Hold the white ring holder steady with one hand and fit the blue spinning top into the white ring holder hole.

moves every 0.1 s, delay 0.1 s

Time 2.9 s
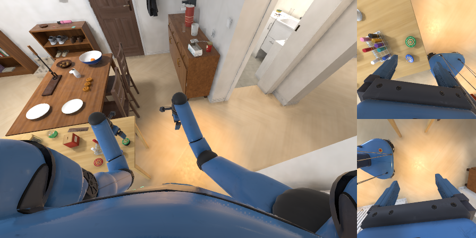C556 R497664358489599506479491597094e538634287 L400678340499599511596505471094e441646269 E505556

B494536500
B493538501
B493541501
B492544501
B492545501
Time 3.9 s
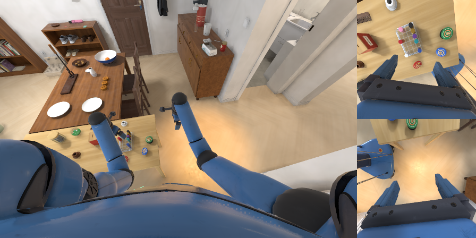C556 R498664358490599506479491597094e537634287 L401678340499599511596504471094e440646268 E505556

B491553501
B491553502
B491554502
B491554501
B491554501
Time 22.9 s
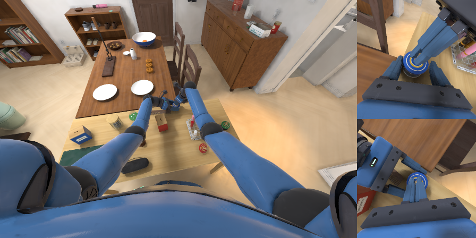C556 R497669404462589526557501582006e540613312 L499676403582553521532486406069e451623314 E505556

R499502499 L500499499
L500500498
hold
hold
hold
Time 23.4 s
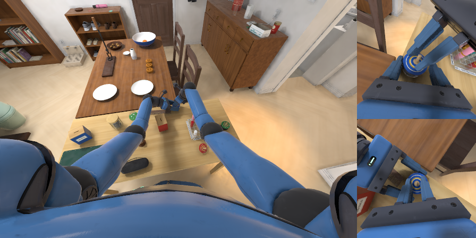C556 R497670404462589525557501582026e540613312 L499676402583552520532485407069e451623314 E505556

hold
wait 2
R502490499500500500514 L493492499500500500511
R504479497 L486484498
R507470495 L481475497
R510465493 L478467495
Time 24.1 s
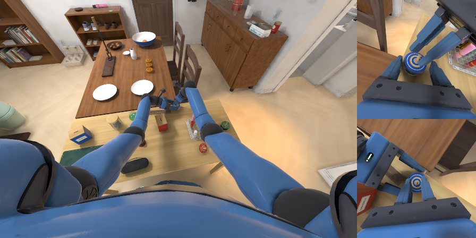C556 R498664403462589525557501582026e541615310 L495671402583552520532485407080e449625311 E505556

R512462492 L479462494
R513464491 L482463494
R511472492 L487470495
R508481494 L492480496
R505490497 L496490498
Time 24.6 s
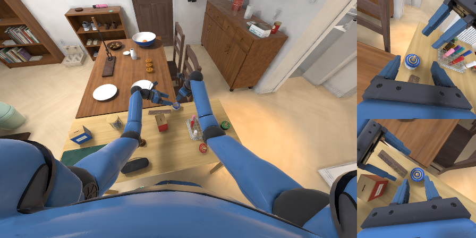C556 R504646399462589526557501582040e543617309 L486653399583553521533486407080e445628308 E505556

hold
hold
hold
hold
hold
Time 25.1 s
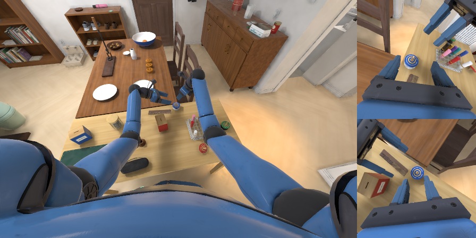C556 R505645398462589525557501582040e544617309 L485652399583552520532485407080e445628308 E505556

hold
hold
hold
hold
hold
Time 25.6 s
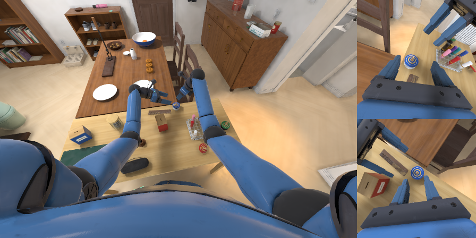C556 R505645399462589525557501582040e544617309 L485652399583552520532485406080e445628308 E505556

done
